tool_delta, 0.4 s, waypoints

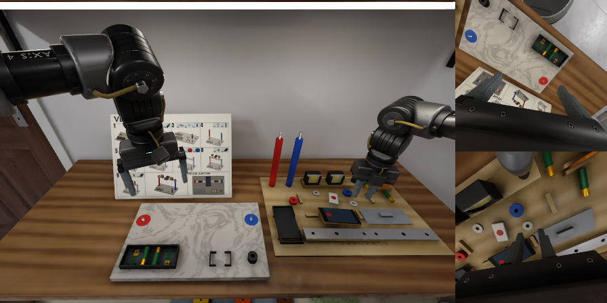R 443 506 475, 0 100 -1, 97 0 -24, 28. L -164 346 360, 0 100 0, -93 0 -36, 110. Base. Head -21 35. Camera 572, 0 58 82, 100 0 0

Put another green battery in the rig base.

R567620512500500477500 L500500500 B500500500
